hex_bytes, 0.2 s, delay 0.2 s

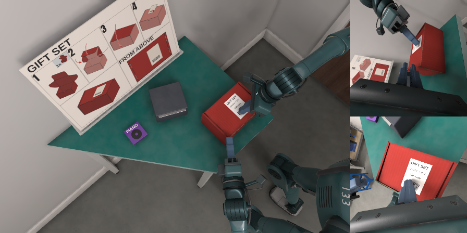R 221 940 347, -42 90 -9, 21 19 96, 0. L 164 917 230, -1 12 99, 12 99 -12, 8. Base. Camera 1045, -1 94 33, 100 1 0

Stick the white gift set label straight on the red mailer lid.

83E7EF7617F57FF800A2E7CB7B17C18008008008F9800800800
